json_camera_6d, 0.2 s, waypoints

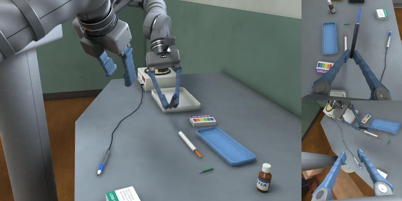R -70 -61 656, 14 48 87, 83 42 -36, 40. L 58 9 856, 15 96 -25, -99 13 -8, 10. Camera 427, 0 -93 -37
{"right": {"position": [-0.070, -0.061, 0.656], "rotation": [0.536, -0.773, 0.339, 0.833, 0.420, -0.360], "gripper": 0.040}, "left": {"position": [0.058, 0.009, 0.856], "rotation": [0.039, -0.261, -0.965, -0.988, 0.134, -0.076], "gripper": 0.010}}

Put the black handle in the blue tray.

{"right": {"position": [-0.092, -0.046, 0.617], "rotation": [0.348, -0.841, 0.415, 0.928, 0.247, -0.278], "gripper": 0.040}, "left": {"position": [0.131, 0.008, 0.840], "rotation": [0.222, 0.058, -0.973, -0.972, 0.092, -0.216], "gripper": 0.008}}
